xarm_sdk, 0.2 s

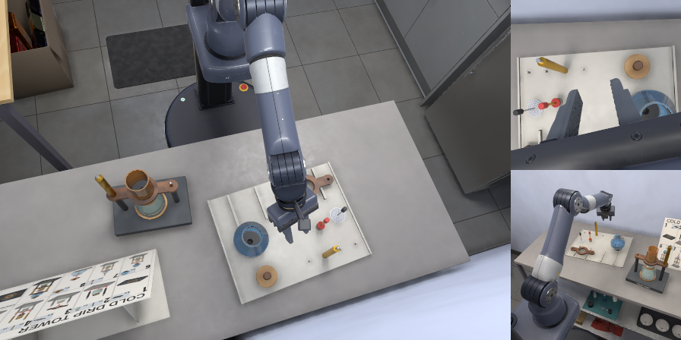R 745 -12 217, 46 13 -88, 28 -96 1, 36. Base. Camera 878 -243 1103, -33 19 -92, 28 95 9
arm.set_servo_cartesian([745.3, -12.3, 217.4, 179.7, -28.3, 16.7])
arm.set_gripper_position(282)
base.move(0.0, 0.0, 0.0)

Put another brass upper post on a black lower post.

arm.set_servo_cartesian([764.8, 26.6, 205.6, 179.8, -28.4, 20.6])
